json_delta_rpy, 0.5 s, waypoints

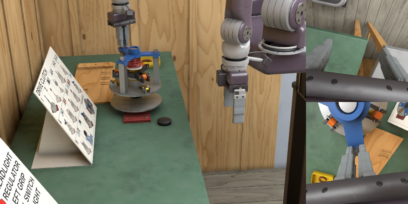R 505 -326 245, 0 0 -100, 88 48 0, 12. L 230 328 250, 0 0 -100, 0 100 0, 94. Base. Camera 539 1545 856, -7 -90 -42, -100 9 -3

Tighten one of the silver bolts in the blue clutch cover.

{"right": {"position": {"x": -0.2, "y": 1.7, "z": -1.2}, "rotation": {"roll": 0.0, "pitch": -0.1, "yaw": -64.7}, "grip": 0.00}, "left": {"position": {"x": 0.1, "y": 0.6, "z": -0.2}, "rotation": {"roll": -0.1, "pitch": 0.0, "yaw": 0.0}}, "base": {"forward": -0.1, "left": 0.1, "turn_left": 0.0}}
